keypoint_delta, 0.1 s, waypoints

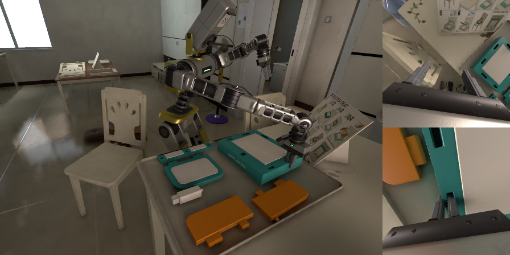R 446 535 702, 1 100 1, -50 0 86, 9. L 468 257 1190, 33 93 -19, -50 0 -87, 80. Base. Camera 1335, 1 46 89, 100 -2 0

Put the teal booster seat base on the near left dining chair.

R501480501493500506503500490 L499500499502500500501499501 B500500500
